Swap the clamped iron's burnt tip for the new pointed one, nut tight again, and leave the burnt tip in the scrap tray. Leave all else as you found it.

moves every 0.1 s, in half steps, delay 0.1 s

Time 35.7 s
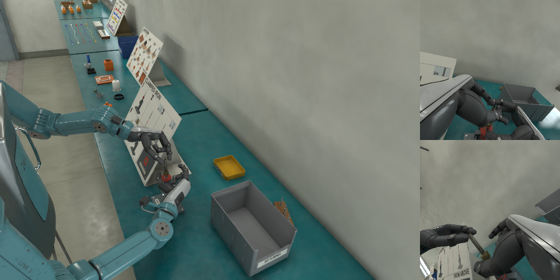C534 R475656440460500591589479540039t515510624i515584625m506544574e426648336 L471643441554557438425500434006t516468624i516438625m507456569e359637475

Li500499500
hold
Lm499499502
hold
L499506503
L497516503
L497518503
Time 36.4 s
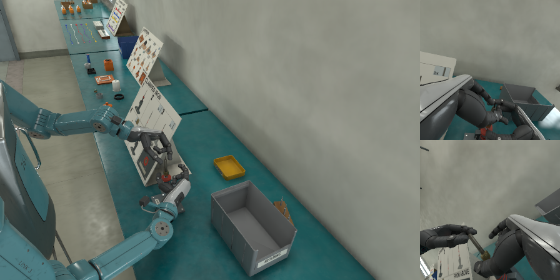C534 R475656440460500591589479540039t515510624i515584625m506544574e426648336 L471644441554557438425500434008t515469624i515437625m506456574e359637475

L500510500
hold
hold
hold
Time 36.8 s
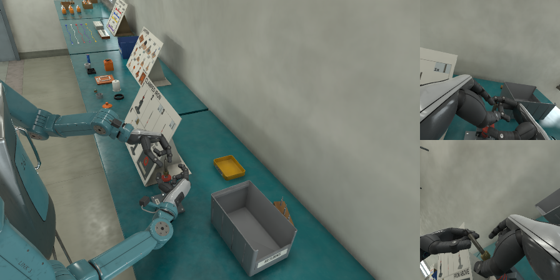C534 R475656440460500591589479540039t515510624i515584625m506544574e426648336 L470646441554557438425500434008t515469624i515437625m506456574e358638475

L502500499t500496500i500505500
L503500497
Lt500496500i500505500
Lt500496500i501506500
Li501505500
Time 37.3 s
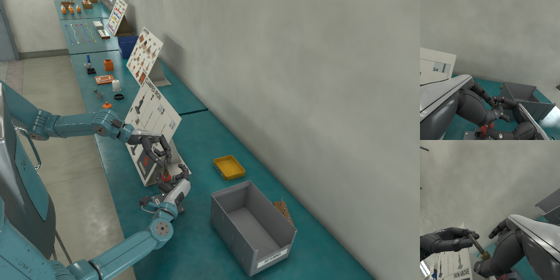C534 R475656440460500591589479540039t515510624i515584625m506544574e426648336 L471646441554557438425500434001t515465624i516441626m506456574e358638475

Lt500496500i501506500
Lt500499500i500504499
Lt501496499i501506498m500500497
hold
